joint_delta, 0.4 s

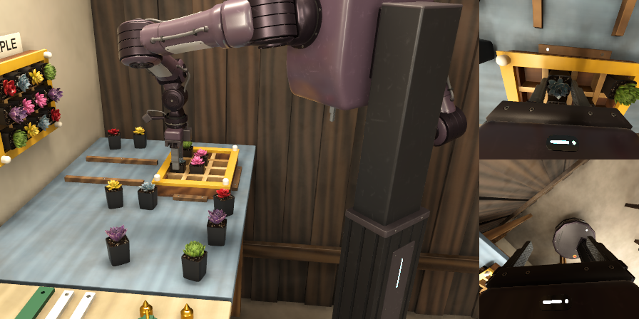R joints -29 6 10 141 24 -114 41, 276 -304 972, 0 0 -100, -93 -36 0, 110. L joints 75 38 -102 80 -67 -8 1, 503 214 863, 0 0 -100, 76 -65 0, 46. Torso joints 831. Base. Camera -611 787 1411, 74 -54 -40, -58 -81 2

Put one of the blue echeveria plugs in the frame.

L499500500500501500501505 B500500500
